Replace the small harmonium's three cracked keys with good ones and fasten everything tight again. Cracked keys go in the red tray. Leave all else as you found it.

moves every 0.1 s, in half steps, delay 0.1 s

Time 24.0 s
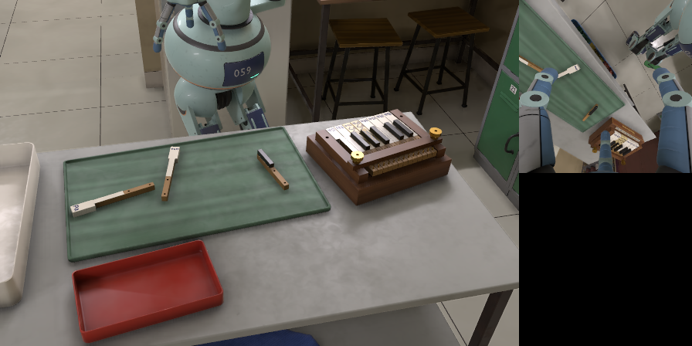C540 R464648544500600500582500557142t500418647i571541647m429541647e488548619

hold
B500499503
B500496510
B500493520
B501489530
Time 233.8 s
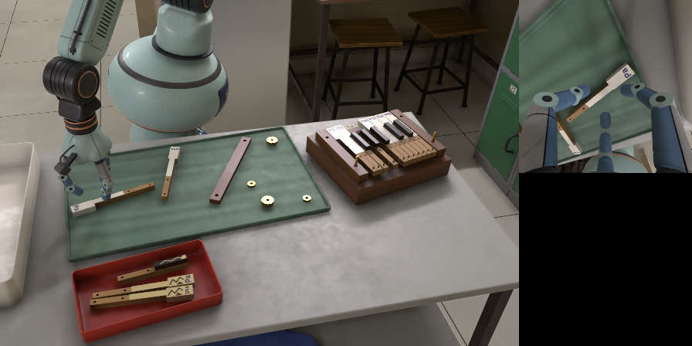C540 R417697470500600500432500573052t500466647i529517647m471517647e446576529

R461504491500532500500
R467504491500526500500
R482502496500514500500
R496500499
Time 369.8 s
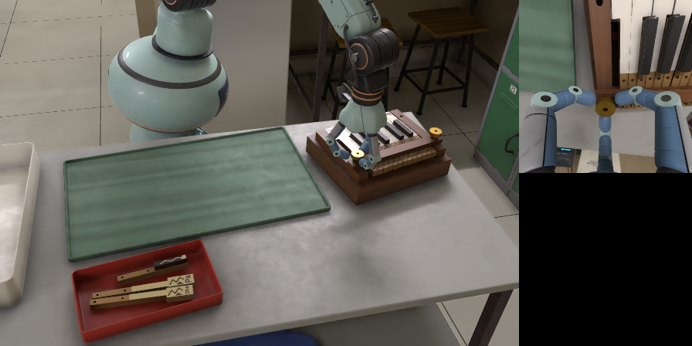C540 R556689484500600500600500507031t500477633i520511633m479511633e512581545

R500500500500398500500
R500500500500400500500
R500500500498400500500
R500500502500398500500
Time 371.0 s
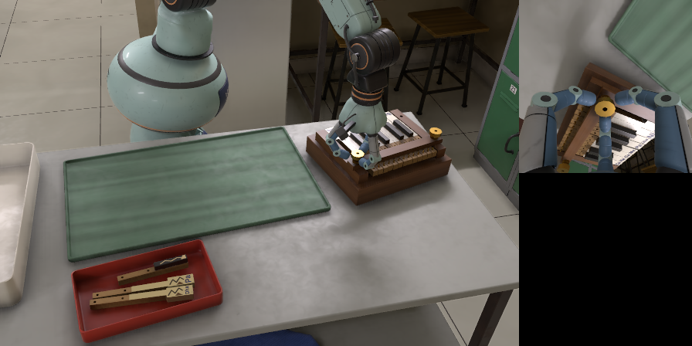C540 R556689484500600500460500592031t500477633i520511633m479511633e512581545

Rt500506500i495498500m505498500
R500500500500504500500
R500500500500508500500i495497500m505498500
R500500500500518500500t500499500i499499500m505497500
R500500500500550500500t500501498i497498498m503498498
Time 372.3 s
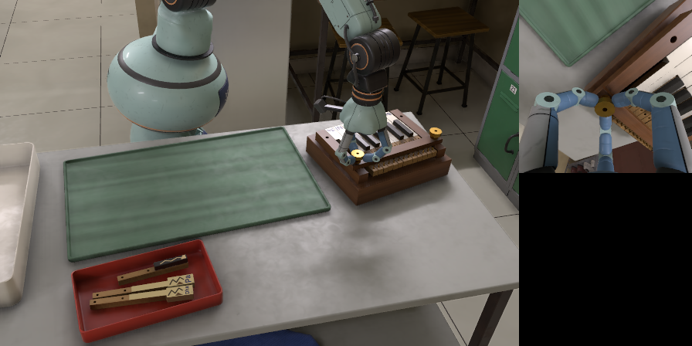C540 R556689484500600500581500559022t500481632i516509633m484509633e512581545

R500500500500604500500
R500500500500602500500
R500500500500602500500
R500500500500602500500
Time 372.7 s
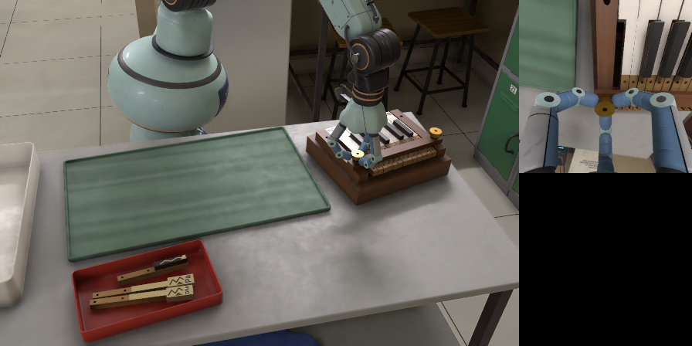C540 R556689484500600500599500485022t500481632i516509633m484509633e512581545

R498498500500602500500
R498498500500602498500
R500500500500604498500
R500500500500600500500
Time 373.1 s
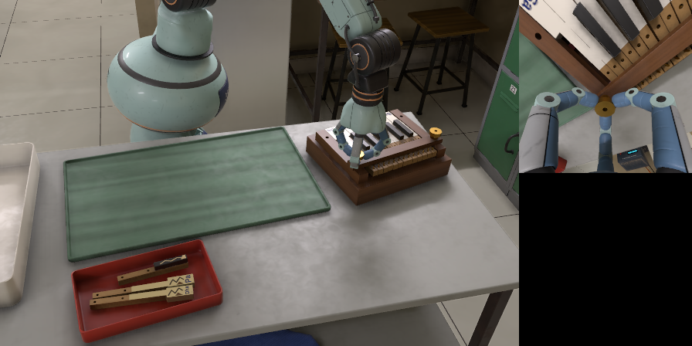C540 R556689484500600500559500419022t500481632i516510633m484509633e512581545

R500500500500602500500
R500500500500602500500
R498498500500602500500i496496497m504496496
R500500500500604500500
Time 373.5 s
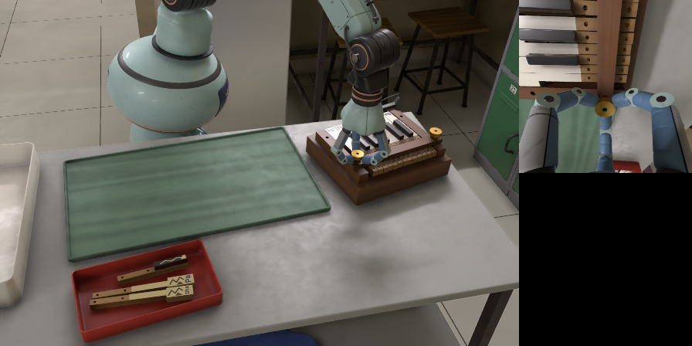C540 R556689484500600500477500403022t500481632i516509632m484509633e512581545

R500500500500602500500
R500498502500600500500
R500498502500602500500
R500500500500602500500
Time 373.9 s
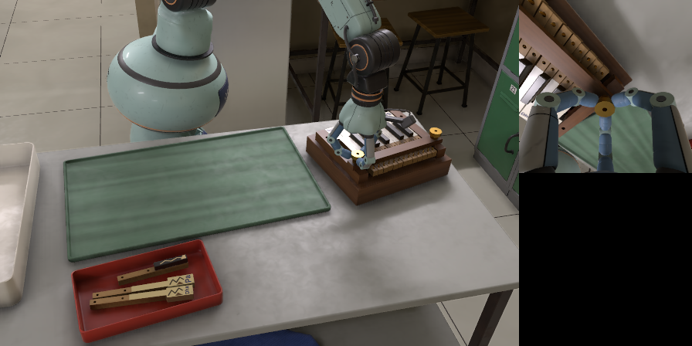C540 R556689484500600500415500447022t500481632i516509632m484509632e512581545

R500500500500602500500
R500498500500602500500
R500498500500602500500
R500500500500602500500
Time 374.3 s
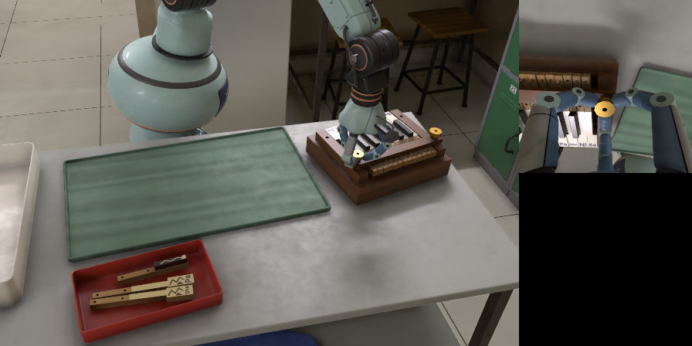C540 R555689484500600500401500513022t500481632i516509632m484509632e512581545

R500500500500594500500
R500498500500558500500
R500498500500520500500
hold
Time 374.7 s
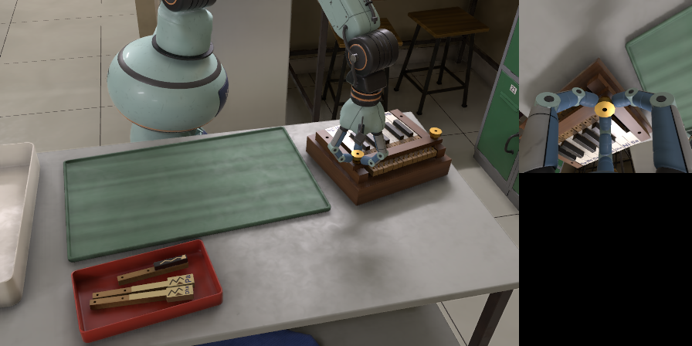C540 R556689484500600500428500569022t500481632i516509632m484509632e512581545

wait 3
Rt500502499i498498499m502498499
R500500500500498500500t500501500i499500500m501500500
R500500500500492500500t500498500i502501500m498501500
R500500500500482502500t500496500i503502500m497502500
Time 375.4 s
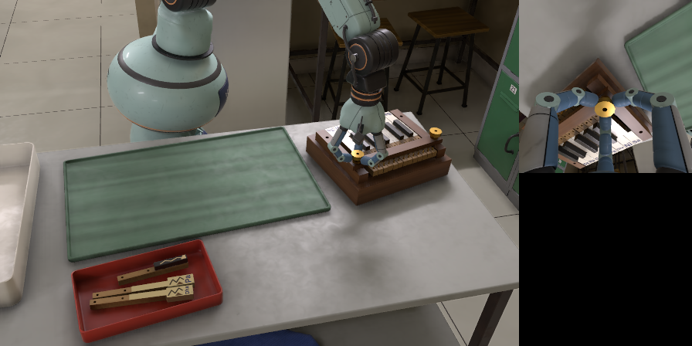C540 R556689484500600500427500568024t500480633i517510633m483510633e512581545

R500500500500450502500
R500500500500416500500
R500500500500402500500i502501500
R500500500500398500500m499500500
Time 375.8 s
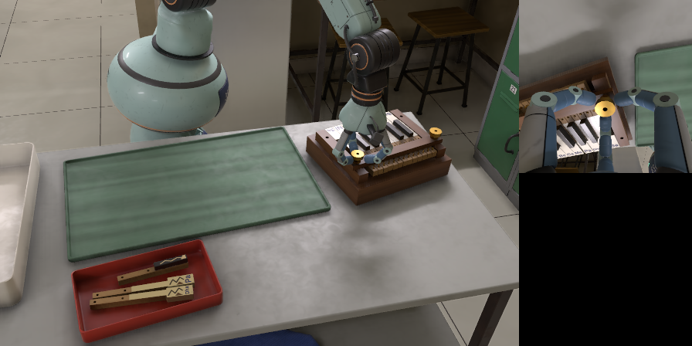C540 R556689484500600500404500529029t500476633i519511633m481511633e512581545

R500500500500398500500
R500500498500398500500
R500500498500398500500
R500500500500396500500
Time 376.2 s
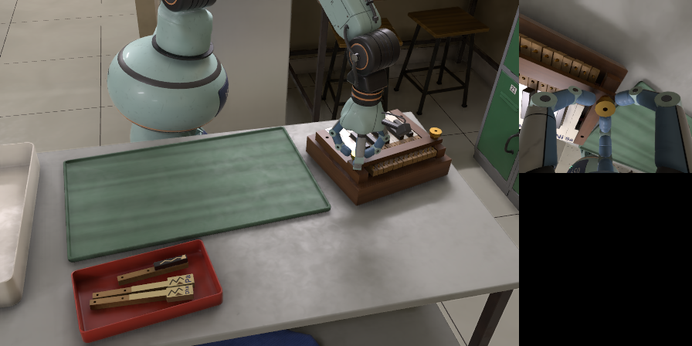C540 R556689484500600500416500446031t500476633i521512633m480511633e512581545

R500500500500396500500
R500500500500398500500
R500500500500400500500
R500500500500398500500
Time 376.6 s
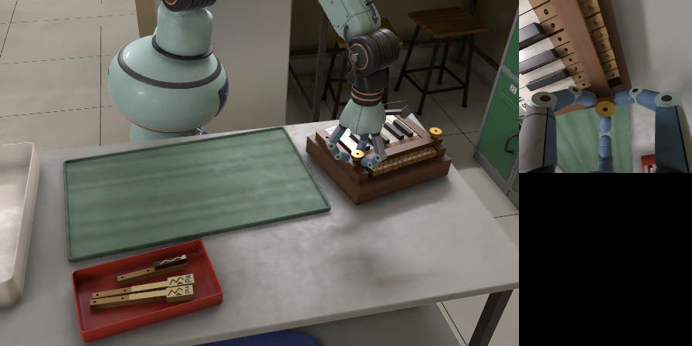C540 R556689484500600500469500405031t500476633i521512633m480511633e512581545

R500500500500400500500
R500500500500400500500
R500500500500398502500
R502500500500398502500
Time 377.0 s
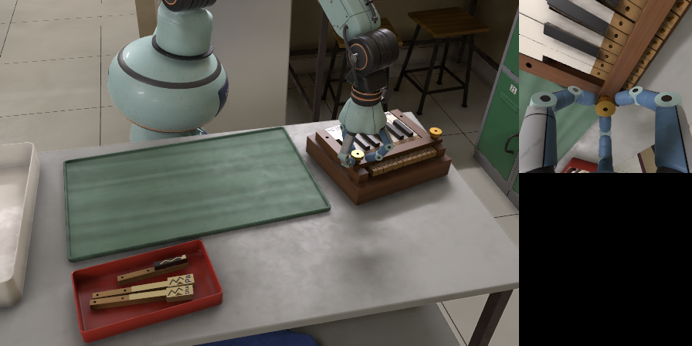C540 R556689484500600500553500415031t500476633i521512633m480511633e512581545

R502500500500396500500
R500500500500400500500
R500500500500398500500
R500500500500398500500
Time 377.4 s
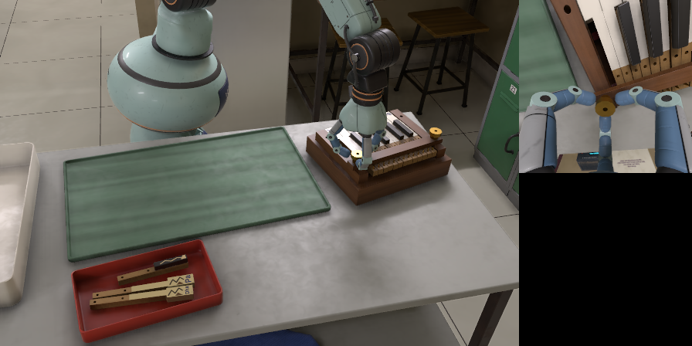C540 R556689484500600500597500477031t500476633i521512633m480511633e512581545

R500500500500398500500
R500500502500400500500
R500500502500400500500
R500500500500396500500
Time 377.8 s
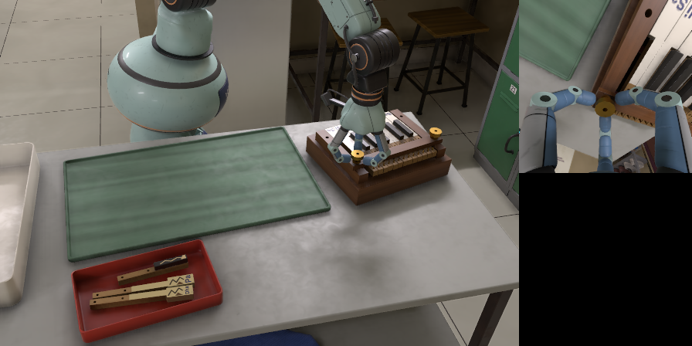C540 R556689484500600500586500551031t500476633i521512633m480511633e512581545

R500500500500396502500
R500500500500400500500
R500500500500398500500
R498500500498400500500
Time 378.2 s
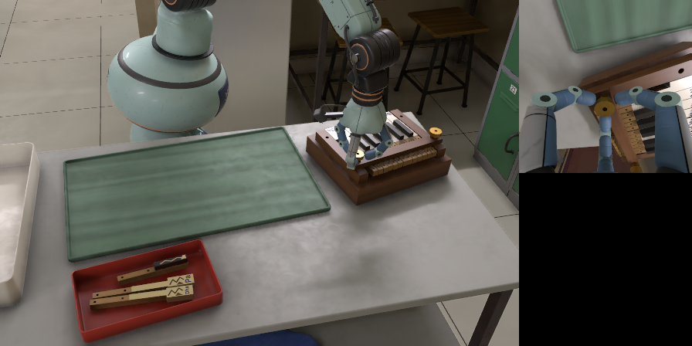C540 R556689484500600501534499594031t500476633i521512633m480511633e512581545

R500500500498396500500
R500500500500406500500
R500500500500440500500
R500500500500478500500
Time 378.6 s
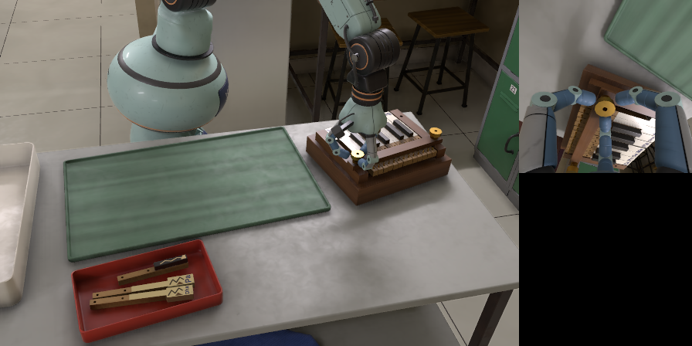C540 R556689484500600500464500593031t500476633i521512633m480511633e512581545

hold
hold
R500500500500502500500t500505500i495497500m505498500
R500500500500504500500
R500500500500508500500t500505500m505498500
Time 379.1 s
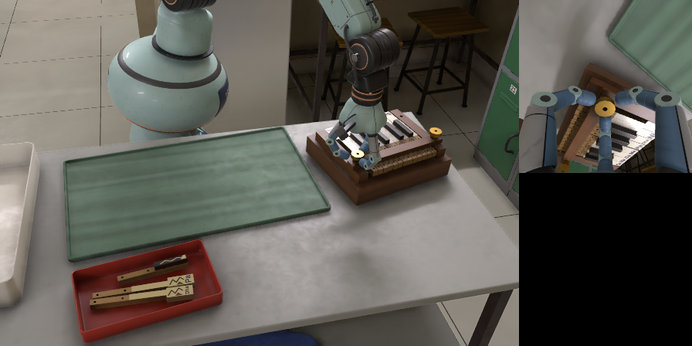C540 R556689484500600500461500592029t500477633i520511633m480511633e512581545

R498500500500518500500t500499500m505497500
R500500502500550500500t500501499i497499498m502498498
R500500502500584500500t500503497i494497496m504497496
R500502500500600500500t500505497m505497496
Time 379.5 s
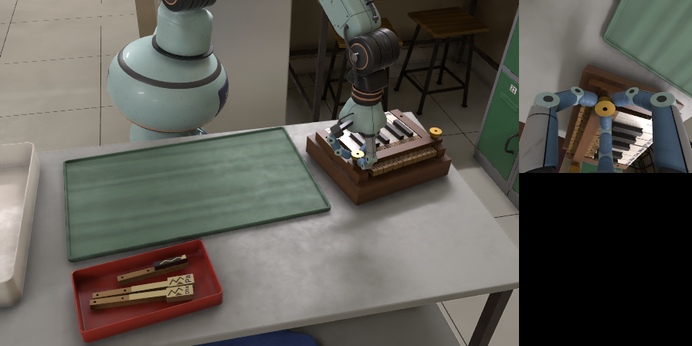C540 R556689485500600500489500599023t500479633i517509633m484509633e512581545

R500500500500600500500
R500498500500602500500
R500500500500604500500
R500500500500604500500
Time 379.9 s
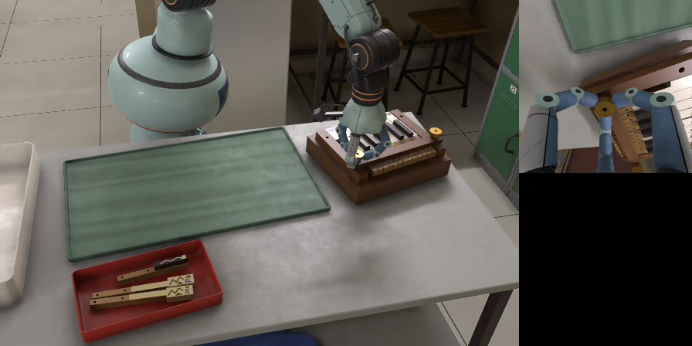C540 R556689484500600500553500585022t500480632i516509632m484509632e512581545

R500498500500602500500
R500498500500602500500
R500500500500602500500
R500500500500602498500
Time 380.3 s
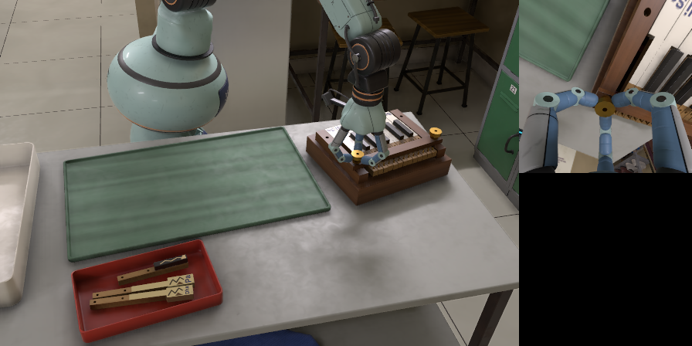C540 R556689484500600500599501513022t500480632i516509632m484509632e513581545

R500498500500602498500
R500498500500600500500
R500500500500602500500
R500500500500602500500
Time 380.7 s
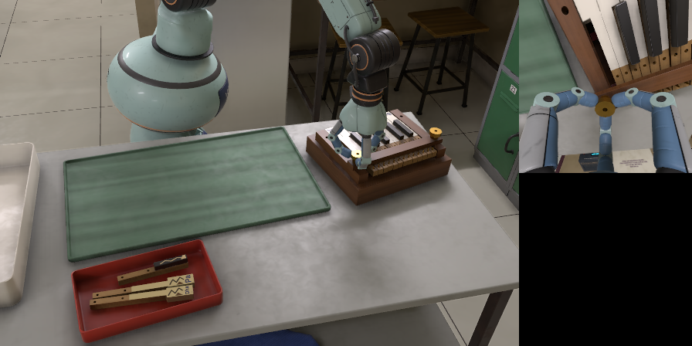C540 R556689484500600500585500448022t500480632i516509632m484509632e512581545

R498498500500602500500
R500500500500602500500
R500500500500602500500
R500498500500602500500
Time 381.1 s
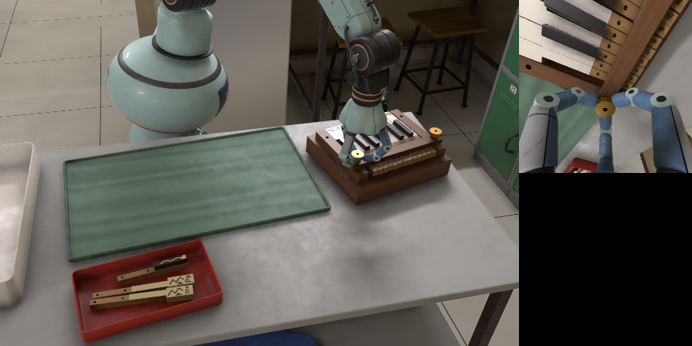C540 R556689484500600500515500401022t500480632i516509632m484509632e512581545

R498500500500602500500
R498500500500602500500
R500498500500602500500
R500500500500602500500
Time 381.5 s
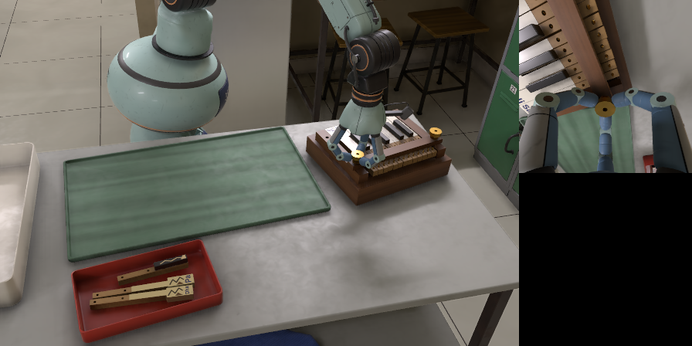C540 R556689484500600500441500419022t500480632i516509632m484509632e512581545

R500500502498602500500t500503499m504496497
R500498502498602500500
R500500500500602500500
R500500500500604500500
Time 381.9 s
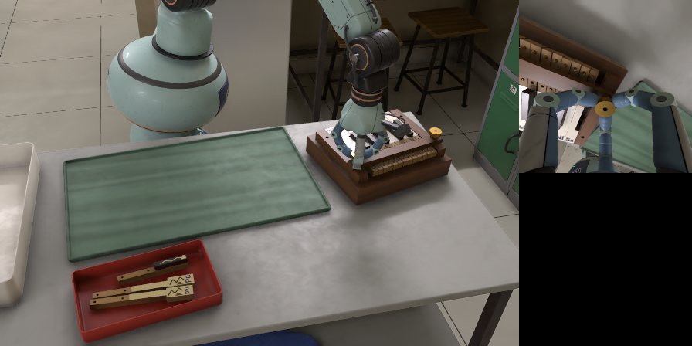C540 R556689484500600500404500474022t500480632i516509632m484509632e512581545

R500500502500600500500
R500500502500600500500
R500500500500596500500
R500500500500560500500
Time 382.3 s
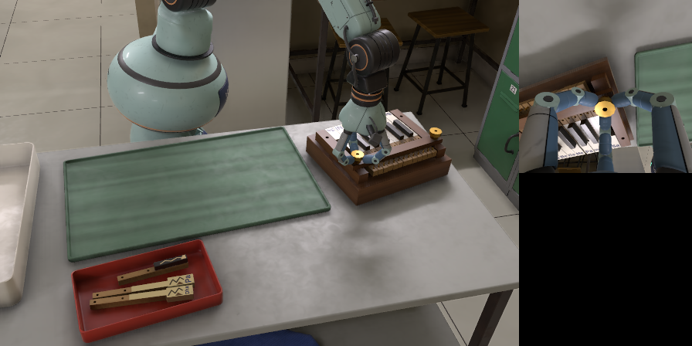C540 R556689484500600500418500557022t500480633i516509632m484509632e512581545

hold
R500500500500502500500
hold
Rt500502498i497498498m504497497
Rt500501499i499499499m501499499
R500500500500498500500t500499500i501501500m499501500
